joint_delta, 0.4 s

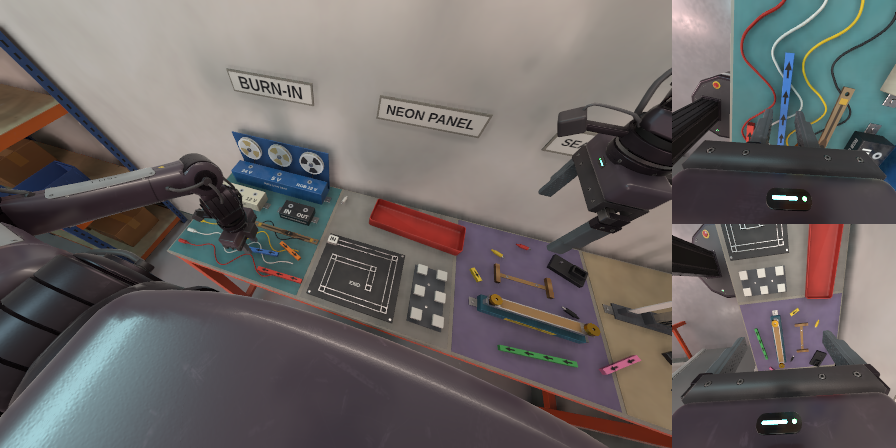R joints 151 41 -135 110 -77 39 -124, 443 -237 1171, 0 0 -100, 100 0 0, 110. L joints -3 83 -19 117 -73 -16 35, 327 380 866, 1 0 -100, 99 16 0, 32. Torso joints 776. Base. Camera 120 25 1474, 51 19 -84, 35 -94 0

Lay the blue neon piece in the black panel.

L506457478467503462465500 B500500500
